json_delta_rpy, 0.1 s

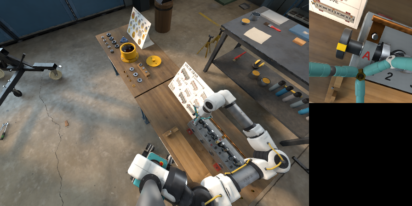R 485 -130 168, 0 0 -100, -66 -75 0, 10, tips 0 -10 166, 11 6 167, -10 5 167. Base. Camera 90 22 1017, 39 21 -90, 46 -89 0

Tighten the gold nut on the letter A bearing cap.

{"arm": {"position": {"x": -0.3, "y": 0.8, "z": -0.1}, "rotation": {"roll": 0.0, "pitch": 0.1, "yaw": -12.2}, "grip": 0.00}}
